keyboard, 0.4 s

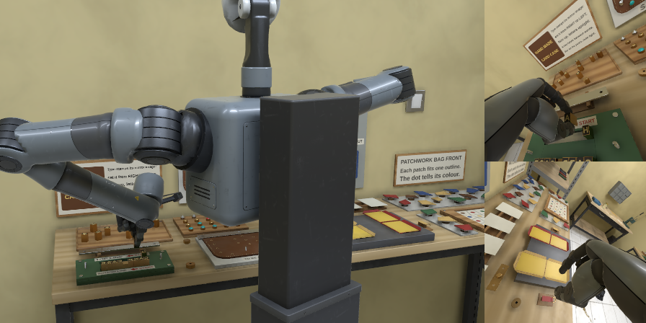R 220 355 1587, -1 100 1, 100 1 -3, 12, tips 16 26 123, 25 66 125, 6 44 75, -13 40 67. L -296 503 1350, -7 98 16, 63 17 -76, 5, tips 16 -31 123, 25 -59 125, 6 -45 63, -14 -43 56. Base. Camera 578, 0 21 98, 100 0 0

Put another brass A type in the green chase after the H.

L> a1 f17 s11 e1 x5
